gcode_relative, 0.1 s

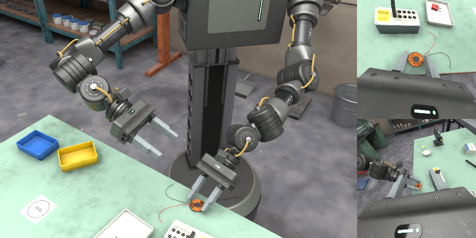R 606 -330 204, 59 70 -39, 77 -64 0, 64. L 639 -248 15, 43 -66 -61, -84 -55 0, 42. Camera 1167 -399 715, -78 14 -61, 18 98 0

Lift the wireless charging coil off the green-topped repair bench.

T2 G91 G1 X0.1 Y0.5 Z5.0 A0.0 B0.0 C0.0 S35.9
